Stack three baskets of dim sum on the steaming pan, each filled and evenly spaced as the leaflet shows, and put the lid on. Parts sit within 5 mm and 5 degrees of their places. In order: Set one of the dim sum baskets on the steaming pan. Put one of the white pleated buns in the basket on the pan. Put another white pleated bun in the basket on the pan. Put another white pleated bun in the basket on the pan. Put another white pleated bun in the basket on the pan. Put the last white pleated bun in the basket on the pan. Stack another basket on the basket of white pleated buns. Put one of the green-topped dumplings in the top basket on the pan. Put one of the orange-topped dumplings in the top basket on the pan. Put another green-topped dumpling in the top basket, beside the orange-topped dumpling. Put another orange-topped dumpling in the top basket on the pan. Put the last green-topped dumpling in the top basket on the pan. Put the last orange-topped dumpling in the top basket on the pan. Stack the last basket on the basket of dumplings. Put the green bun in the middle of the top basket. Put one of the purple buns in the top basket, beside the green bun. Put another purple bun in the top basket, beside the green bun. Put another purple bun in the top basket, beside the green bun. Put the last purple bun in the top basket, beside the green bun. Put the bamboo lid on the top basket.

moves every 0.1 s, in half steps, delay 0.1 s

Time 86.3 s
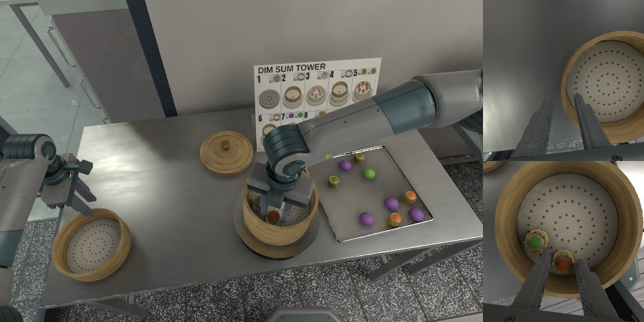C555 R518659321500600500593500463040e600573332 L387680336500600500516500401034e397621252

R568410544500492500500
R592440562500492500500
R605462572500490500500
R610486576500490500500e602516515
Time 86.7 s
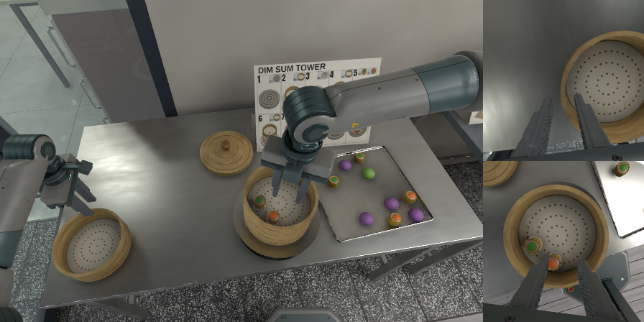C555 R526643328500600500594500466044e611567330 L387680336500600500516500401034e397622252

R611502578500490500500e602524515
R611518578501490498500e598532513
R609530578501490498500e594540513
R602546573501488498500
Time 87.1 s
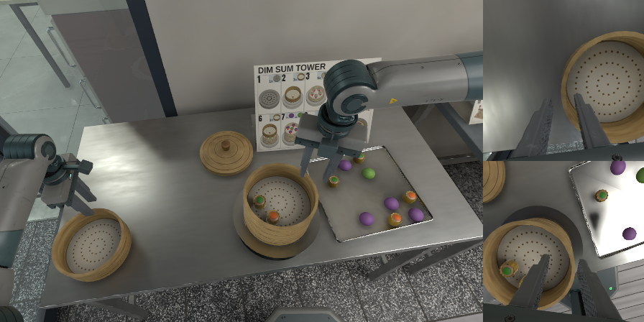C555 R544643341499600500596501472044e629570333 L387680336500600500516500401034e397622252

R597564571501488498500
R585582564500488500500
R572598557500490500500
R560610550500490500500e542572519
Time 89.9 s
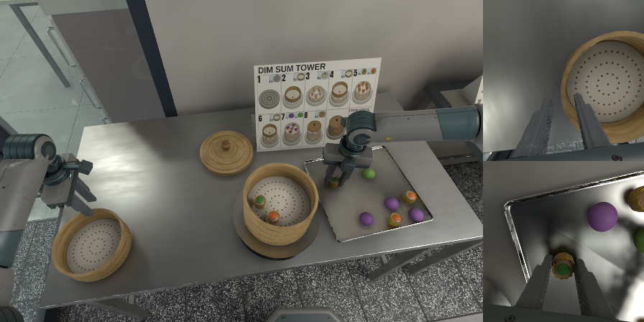C555 R573697366500600500599500487035e652607341 L387680336500600500516500401034e397622252

hold
R501498498502500501497
hold
hold
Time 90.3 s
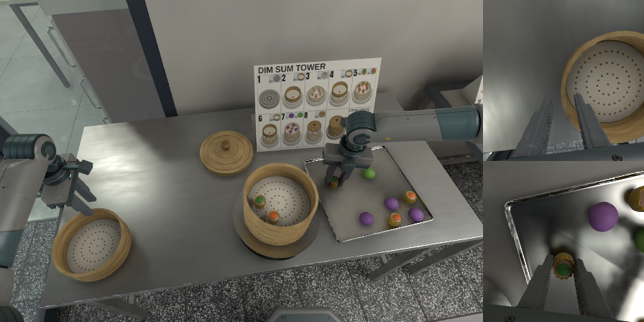C555 R573697366500600500599500487032e651607341 L387680336500600500516500401034e397622252

hold
R503470499
R501438496500498500497
R498400493500492500496
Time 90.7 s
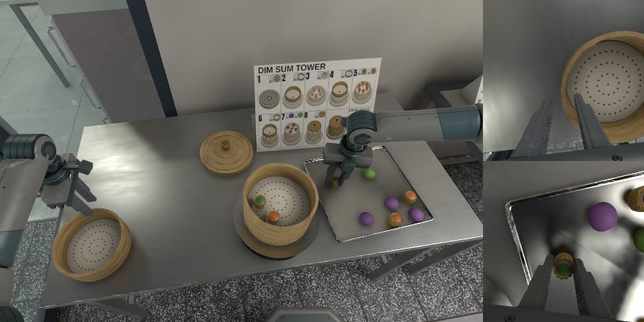C555 R573695366500600500599500487031e652606341 L387680336500600500516500401034e397622252

R493378484500484500508
R485368473500476500500e491428486
R476368458498468499500e484428485
R466374444498462499508e475430486
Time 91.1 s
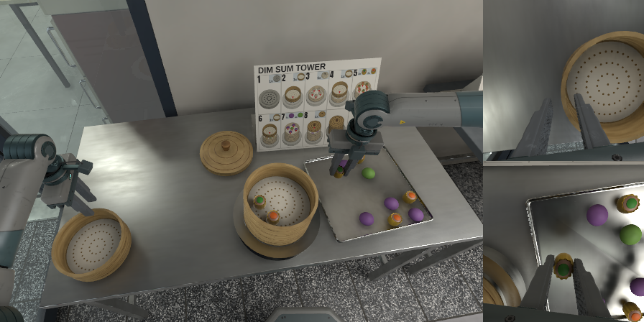C555 R571676364500600501600500496030e652597339 L387680336500600500516500401034e397622252

R459380434498458499500e469432486
R453386428500456500500
R447392423500456500500
R435404419500456500500
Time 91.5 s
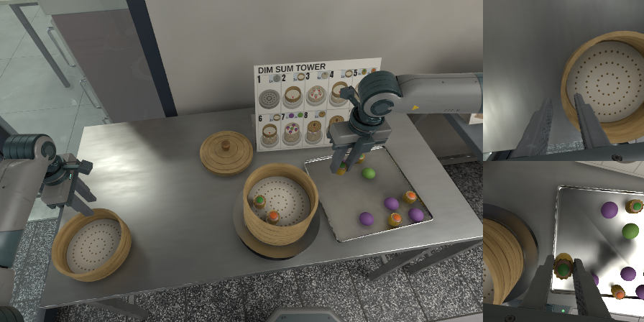C555 R564657354500600501598500519029e649585336 L387680336500600500516500401034e397622252

R425420412498456499500
R413446410498456499500
R402470410498458499500e402476502
R395498411499460502500e393490505
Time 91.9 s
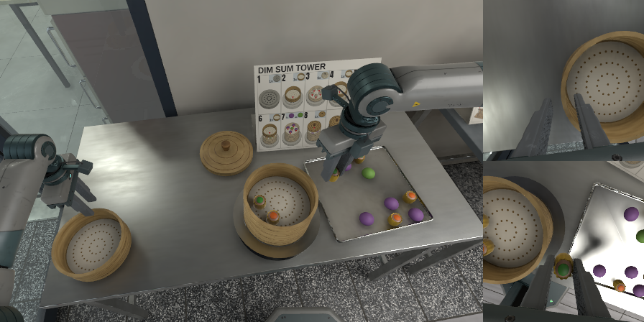C555 R554646342500600500592500540029e639577335 L387680336500600500516500401034e397622252

R395514413499462502500e390500506
R407524425499470502500e399508505
R426524438499480502500
R453516460
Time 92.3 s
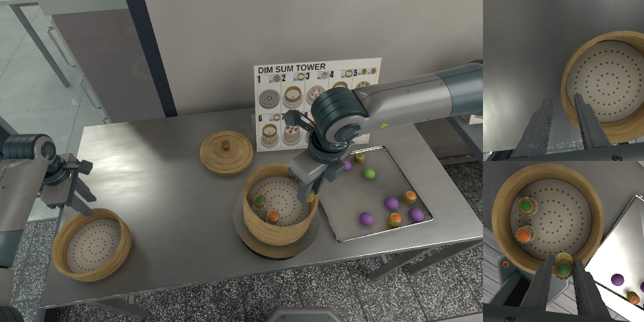C555 R537646328501600500581499559029e621575335 L387680336500600500516500401034e397622252

hold
R495502491
hold
hold
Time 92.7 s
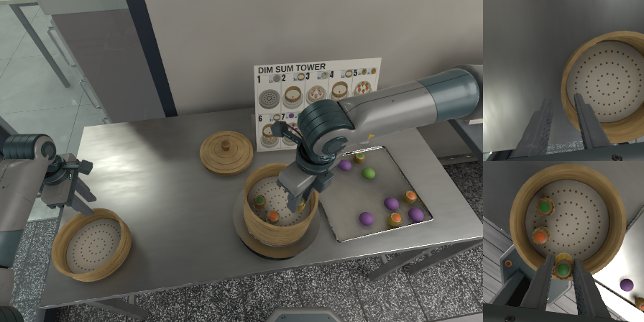C555 R531649323500600500578500562029e615576335 L387680336500600500516500401034e397622252

hold
R501526498
R503554499
R503578499
R503582499
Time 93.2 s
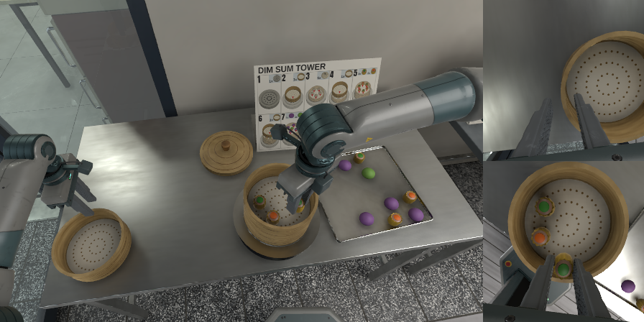C555 R531652323500600500579500562029e615578336 L387680336500600500516500401034e397622252

R501570496e488538515
R501550496502500501510e490524509
R501528496502500501504
R503512497500500500504
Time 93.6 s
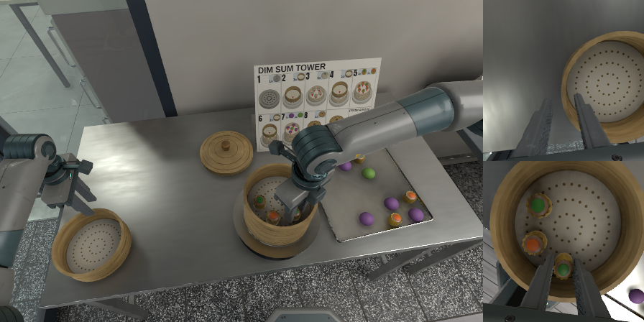C555 R531663323500600499579500562029e614585339 L387680336500600500516500401034e397622252

R503502499500500500500
hold
hold
hold
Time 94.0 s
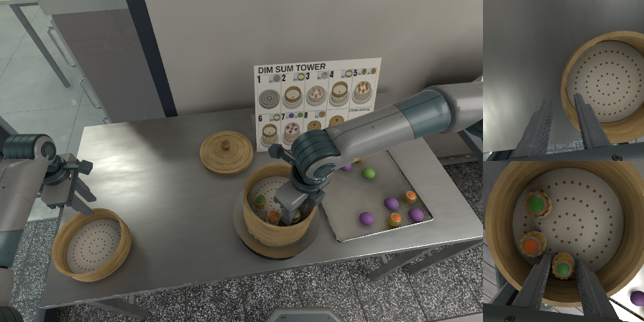C555 R531666323500600500579500562040e613585339 L387680336500600500516500401034e397622252

hold
R501470496
R503440497
R505402498500504500500
R515386500500510500504e518438475
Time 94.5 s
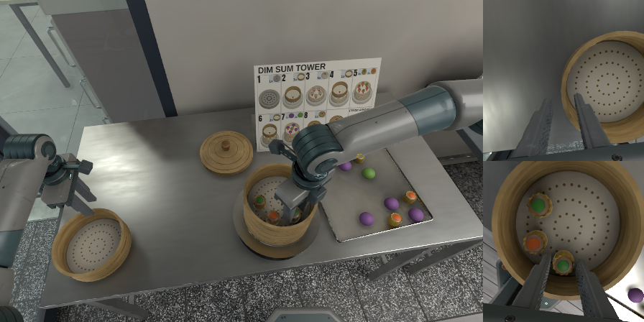C555 R531661323500600500579500562040e614583339 L387680336500600500516500401034e397622252

R544396502500520500500e547438473
R577422507500530500500
R606472510500538500500
R620514513500544500500
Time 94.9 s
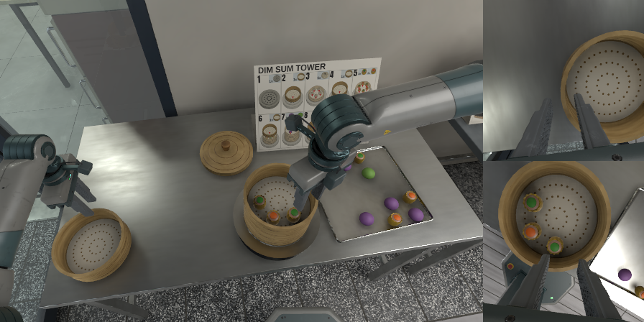C555 R536646324500600500584500555044e621574335 L387680336500600500516500401034e397622252

R624548513500546500500e613518497
R620564511500546500500e610522494
R617568510498546499500
R617570510498546499500
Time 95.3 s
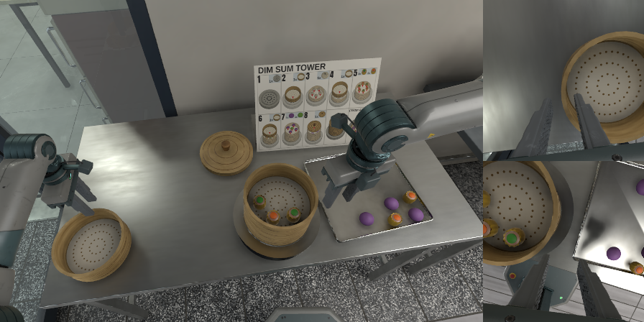C555 R558652327499600500596500529044e640575334 L388680336500600500516500401034e397622252

R617568510498548499500
R617570510501548498500e604536481
R617570510501548498500e605536475
R617570510501546498500e604542470
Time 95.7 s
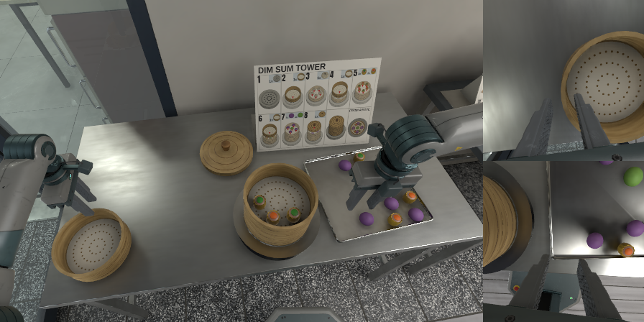C555 R576664329500600500600500502044e658581331 L388680336500600500516500401034e397622252

R619570510500546500500e605548464
R619572510500544500500e607552458
R620572511500544500500
R619570510501540498500
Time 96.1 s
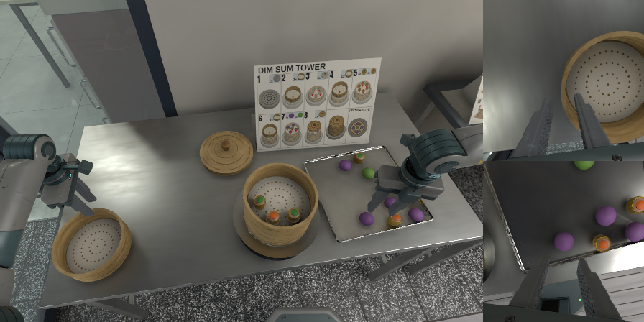C555 R595676331499600500597501477044e676588326 L388680336500600500516500401034e397622252

R604562509501530498500
R584550505501520498500
R554532504
hold
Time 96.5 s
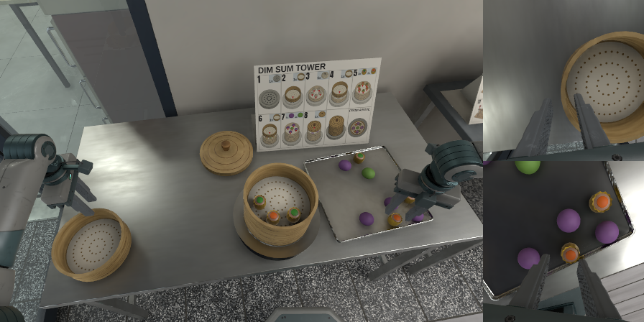C555 R610685332500600500592500462044e691597318 L388680336500600500516500401034e397622252

hold
hold
hold
hold
R503526499e497510507
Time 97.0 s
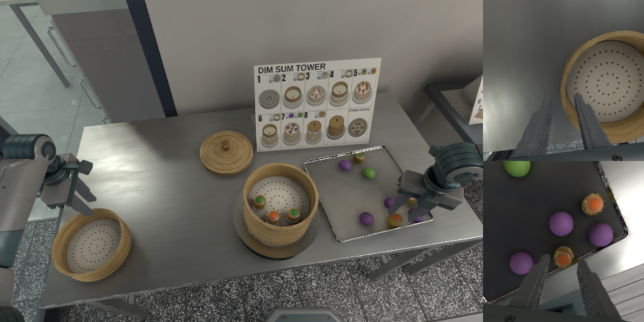C555 R613687333500600500592500460044e694599316 L387680336500600500516500401034e397622252

R503550499500500500497e495524513
R501560496
R501550498499500502497
R501530498
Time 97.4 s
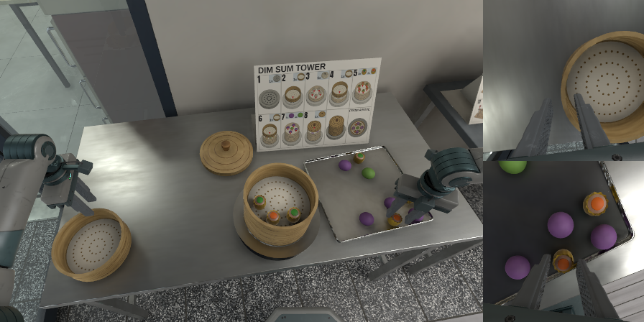C555 R613693333500600500592500460041e693601317 L387680336500600500516500401034e397622252

hold
hold
R501500498502500501497
R501500498500500500496
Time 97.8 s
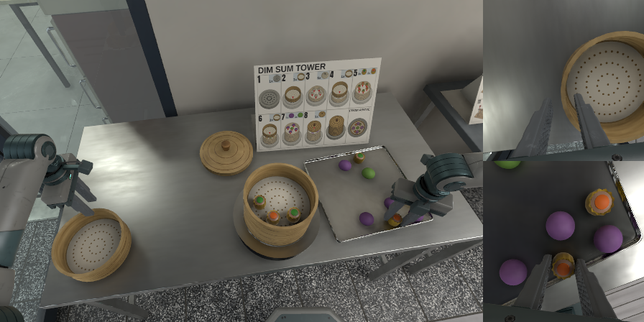C555 R613697333500600500592500460038e693604318 L388680336500600500516500401034e397622252

R501498498500500500497
R503498499
R503498499500500500497
hold
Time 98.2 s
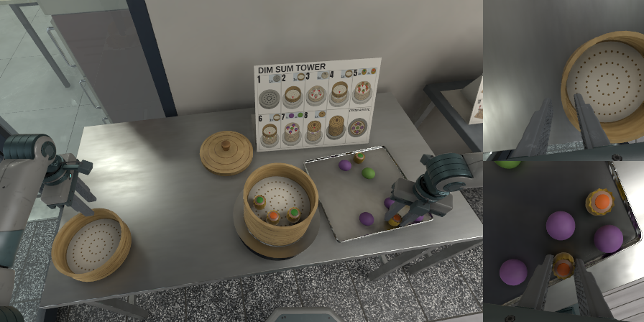C555 R613697333500600500592500460033e693604318 L387680336500600500516500401034e397622252

hold
R501470498
R498440499502502501500
R483406500502508501497e488440493
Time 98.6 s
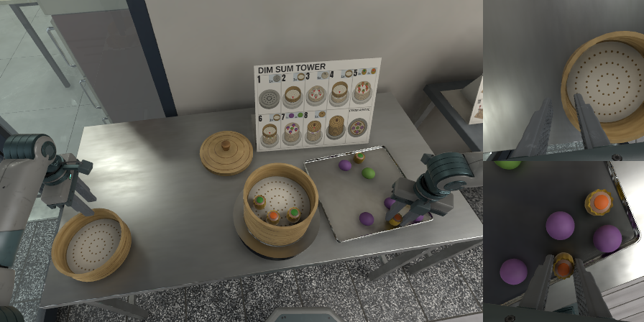C555 R613695333500600500592500460031e693604318 L388680336500600500516500401034e397622252

R464388499500516500496e471426503
R442382501500528500508e447416515
R425384500498536499500
R414390500500542500508
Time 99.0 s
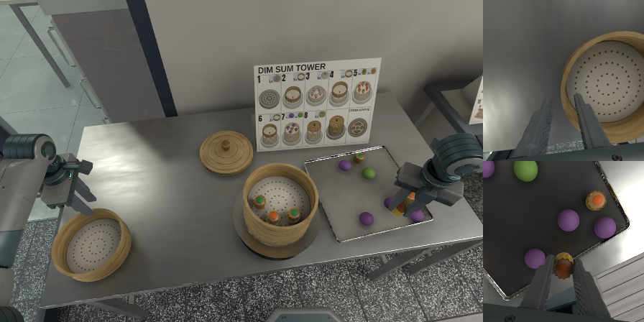C555 R607678333500600500587500451029e690593318 L387680336500600500516500401034e397622252

R408394500500544500500
R405398501500546500500e408418521
R403402500500548500500e405420516
R398410503499548502500e401422512
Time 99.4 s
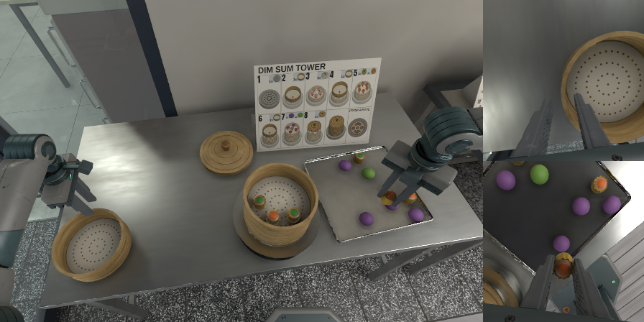C555 R594663334501600500574500433029e676579322 L387680336500600500516500401034e397622252

R392420502499548502500
R383434503501548503500
R376448503502548501500
R368466502502546501500e367456516
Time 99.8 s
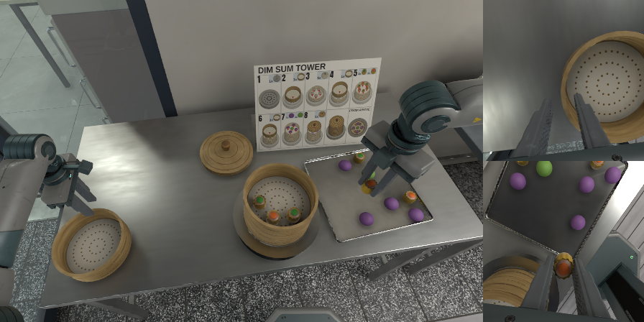C555 R574648334501600500550500414029e659567324 L387680336500600500516500401034e397622252

R364484502502546501500e359468515
R362502501501544503500e357480514
R366514503501542503500e360492511
R381520502501532503500e377502512
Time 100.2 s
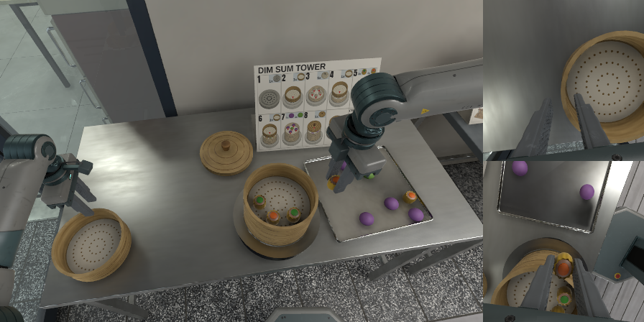C555 R551646335501600500527500404029e637561326 L387680336500600500516500401034e397622252

R404518503501520503500e400508508
R440512500501510503500
hold
hold
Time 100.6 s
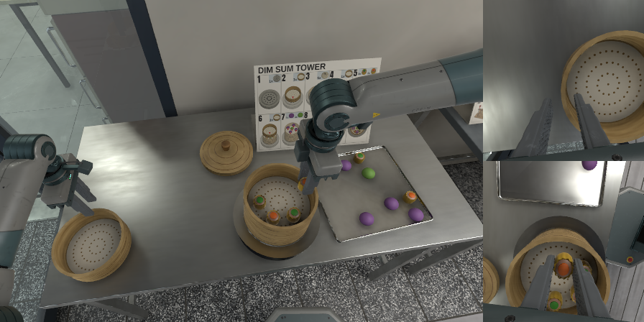C555 R536649336500600500515500401029e619561327 L387680336500600500516500401034e397622252

R501498498
hold
hold
R501526498
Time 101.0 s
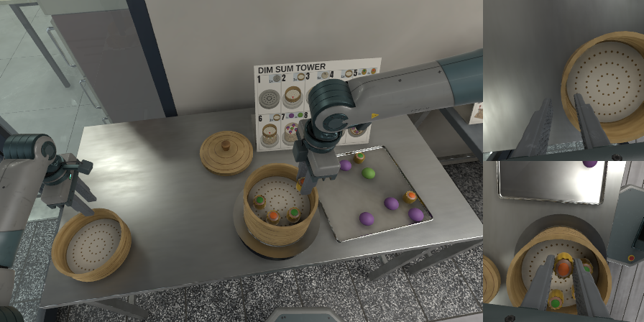C555 R536649336500600500514500401029e619561327 L388680336500600500516500401034e397622252

R503554499
R503578497
R503584499
R501570496
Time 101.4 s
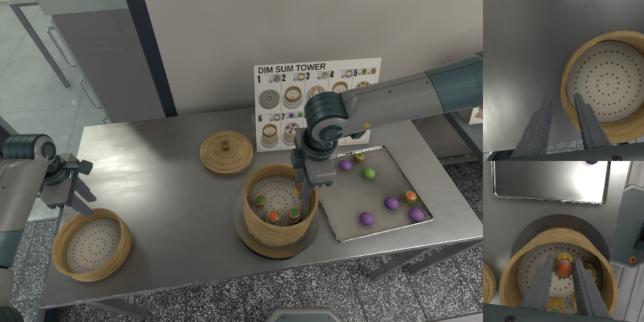C555 R536657336500600500515500401029e618564329 L387680336500600500516500401034e397622252

R503550497500500500510
R501526498500500500504
hold
R503502499500500500508
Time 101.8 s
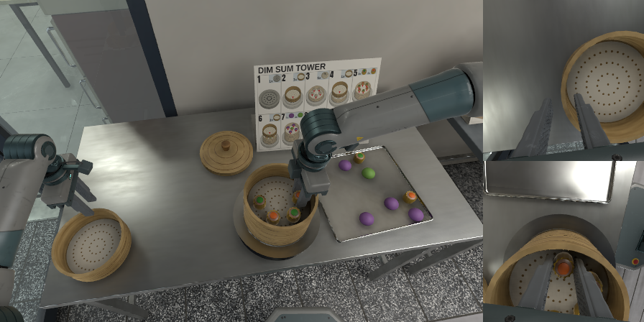C555 R536666335500600500515500401033e616569332 L387680336500600500516500401034e397622252

R503500499
hold
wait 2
R501470498
R503440499e507472483
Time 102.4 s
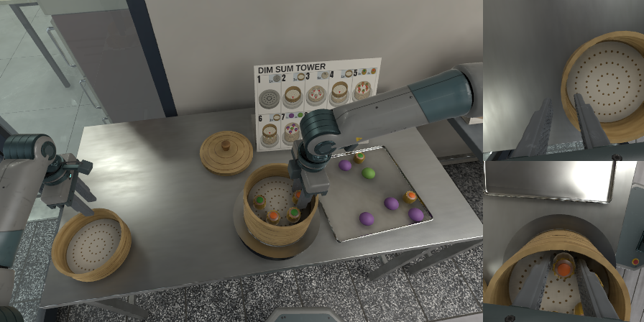C555 R536666336500600500515500401040e616569332 L387680336500600500516500401034e397622252

R504402500502496501500e514456475
R513384505502492501504e522454472
R535398525500482500500e543472485
R561430548500476500500
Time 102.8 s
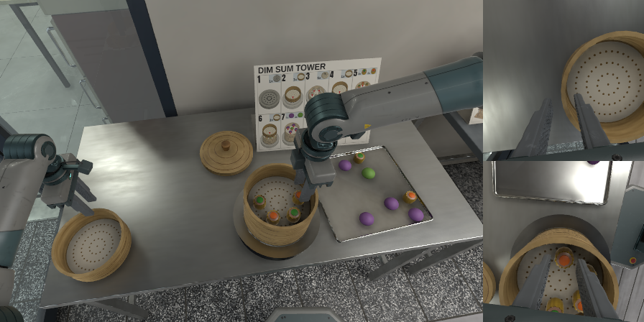C555 R536654336500600500516500401043e618563329 L387680336500600500516500401034e397622252

R582482565500470500500
R590526572500466500500
R592560573500464500500
R590574572500462500500
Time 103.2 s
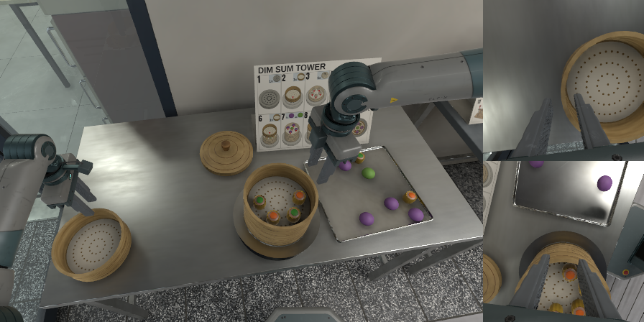C555 R547647345500600500531500405044e630565330 L388680336500600500516500401034e397622252

R590578570501462498500
R590578570501460498500e565570521
R592576573501460498500e562566516
R593574574500460500500
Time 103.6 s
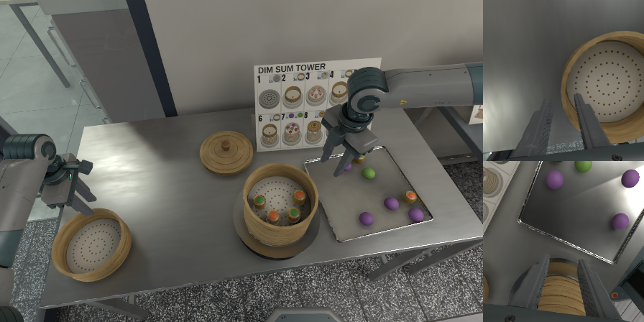C555 R559658356500600500548500412044e642577334 L387680336500600500516500401034e397622252

R595570576500462500500
R595568576502462501500
R596566577503462499500
R596564577503464499500
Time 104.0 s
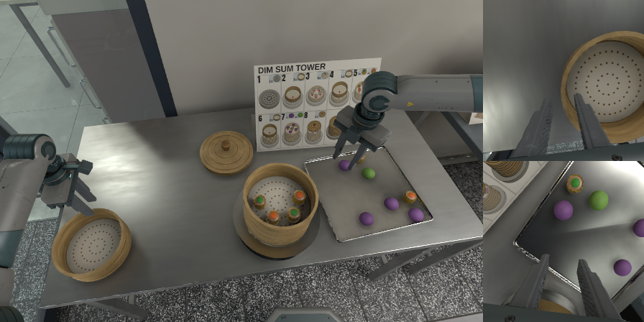C555 R576671370500600499569500427044e653588336 L388680336500600500516500401034e397622252

R598560578501466498500e540554501
R596556577500468500500e537550500
R587548569502476501500
R571540554502484501500
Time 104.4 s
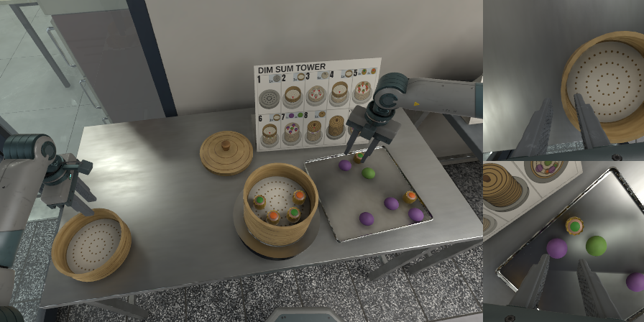C555 R591682383500600499582500442044e661597336 L387680336500600500516500401034e397622252

R547526534503492499500
R524512516
hold
hold
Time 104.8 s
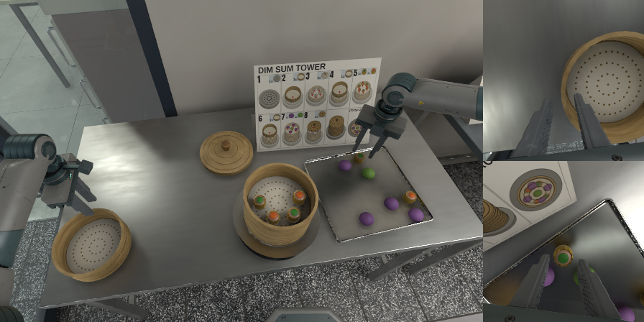C555 R600687390500600500586500448044e664602336 L388680336500600500516500401034e397621252

hold
hold
R501526498
R500550500500500500497
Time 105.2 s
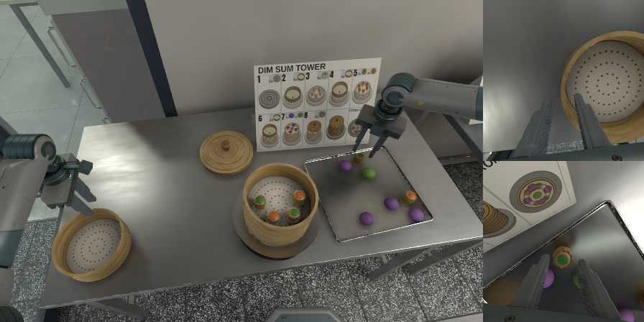C555 R600687390500600500586500448044e664602336 L387680336500600500516500401034e397621252

R501560498
R501550498500500500497
R501530498
hold
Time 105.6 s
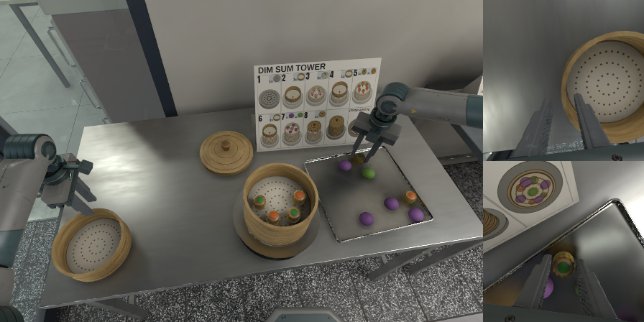C555 R600696391500600500586500448038e663606337 L387680336500600500516500401034e397621252

hold
R501500498500500500497
hold
R503498497500500500497
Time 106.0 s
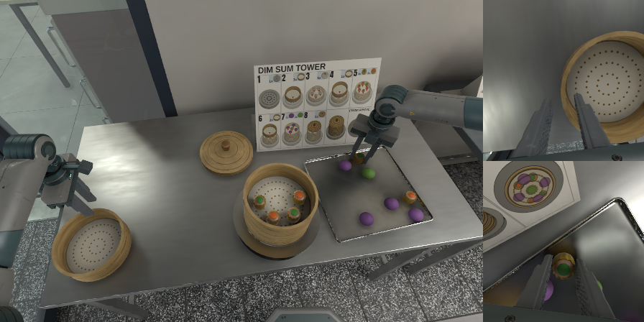C555 R600697390500600500586500448035e663607337 L387680336500600500516500401034e397621252

hold
hold
hold
R501498498501500503497
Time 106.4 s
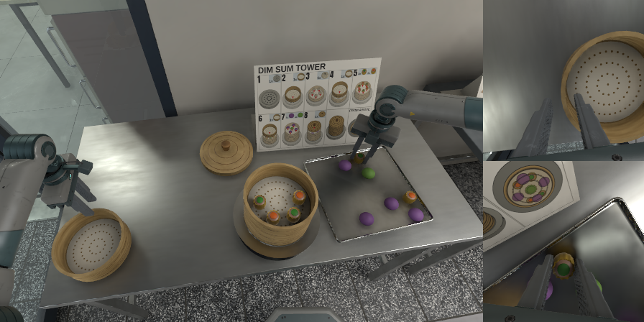C555 R600697390501600500586499448033e663607337 L387680336500600500516500401034e397621252

R501498498499500502496
R501498498500500500508
R501498498500500500500
R501498498500500500508
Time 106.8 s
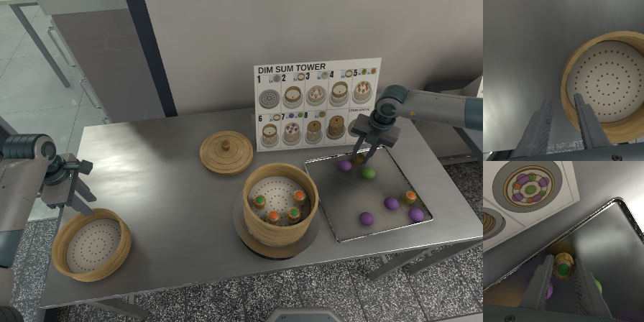C555 R600697390500600500586500448031e663607337 L388680336500600500516500401034e397621252

hold
hold
R503468499
R499436497
R481400488502498501500e490444494
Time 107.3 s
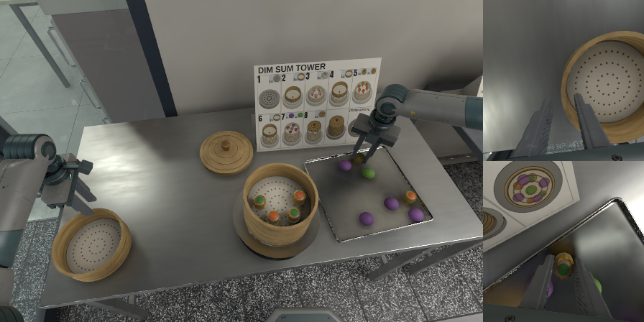C555 R600697390500600500586500448030e663607337 L387680336500600500516500401034e397621252

R463386474500496500500e479432494
R438382460500494500500
R425388451
R414394445500494500500
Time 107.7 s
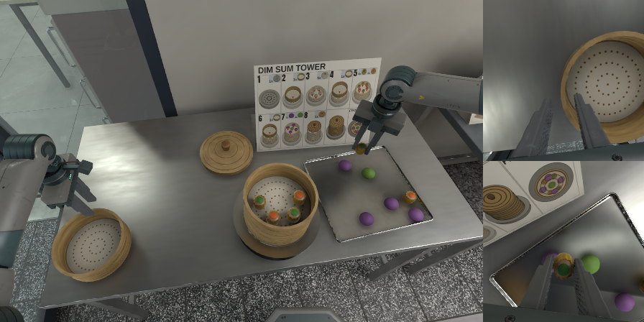C555 R593678387500600500587500450030e662597336 L387680336500600500516500401034e397622252

R410398440500494500500
R408400440500492500500
R406402439498492499500
R402410438498492499500e428444497
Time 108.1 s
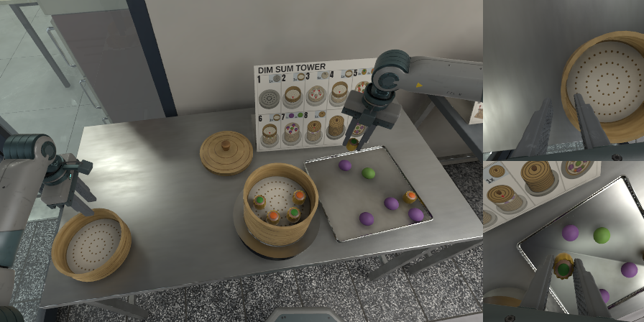C555 R579661378500600501588500453030e654587335 L387680336500600500516500401034e397622252

R399418434499492502500e422446497
R392432429499492502500e415452497
R385444426499492502500e408460498
R381466425500492500500
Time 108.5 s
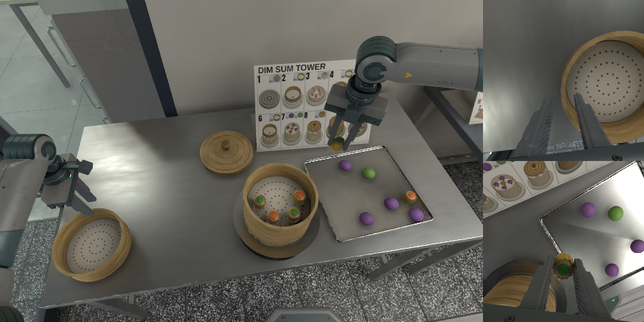C555 R562648367500600500590500457030e642577334 L387680336500600500516500401034e397622252

R378482424500492500500
R378502422499492502500
R380512422499494502500
R394518430499496502500e402500498
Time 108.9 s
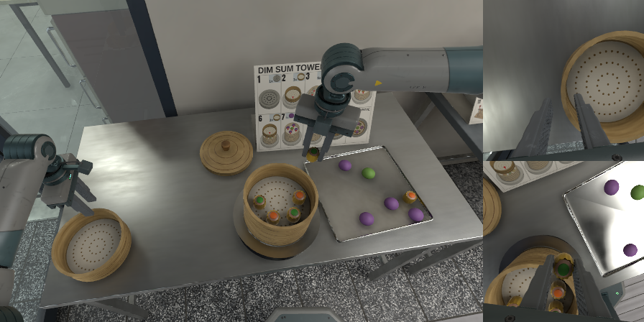C555 R541646355500600500592500461030e626573334 L387680336500600500516500401034e397622252

R413518444
R444512463
hold
hold
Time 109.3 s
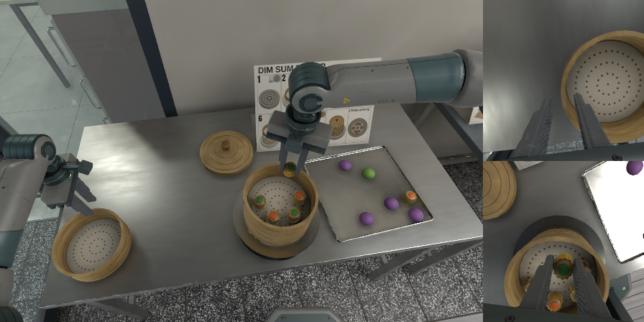C555 R528649346501600500593499463030e612573334 L387680336500600500516500401034e397622252

hold
hold
R501498498500498500500
hold
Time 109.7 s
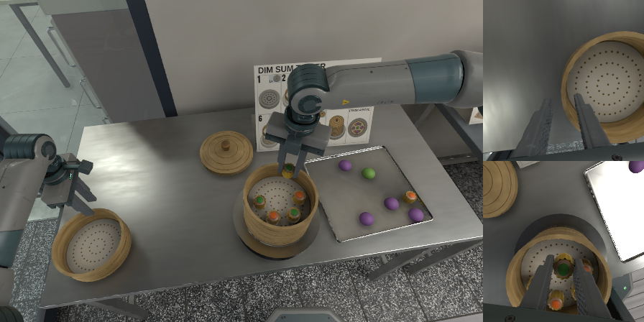C555 R527649346500600500593500463030e612573334 L388680336500600500516500401034e397622252

hold
hold
R503524497
R503552497
R503578497
